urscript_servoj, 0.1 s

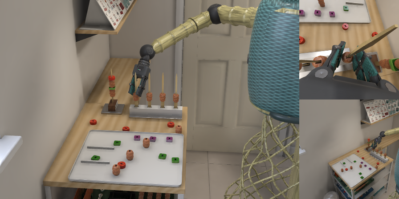R joints 79 53 79 98 107 41 -45, 770 -173 139, 15 60 -79, 97 -24 0, 32. Torso joints 824. Base. Camera 213 1756 1049, 22 -88 -43, -97 -24 0
servoj([1.3752, 0.9327, 1.3837, 1.7147, 1.8756, 0.7093, -0.7907])
rq_move(181)
set_torso([0.824])
set_base([0.000, 0.000, 0.0000])

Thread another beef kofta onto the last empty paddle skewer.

servoj([1.3749, 0.9332, 1.3839, 1.7145, 1.8764, 0.7094, -0.7919])
rq_move(149)
set_base([0.000, 0.000, 0.0001])
